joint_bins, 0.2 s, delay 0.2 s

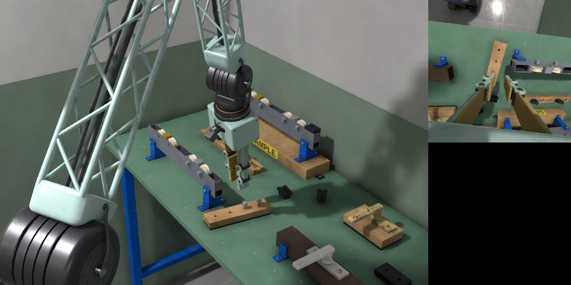R joints -17 37 125 9 4 -155, 695 214 131, 22 8 -97, 27 95 14, 29. Torso joints 195. Base. Camera -284 -630 991, 62 60 -50, 69 -72 0

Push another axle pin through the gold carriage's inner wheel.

128 135 116 117 148 133 42 128 128 128 128
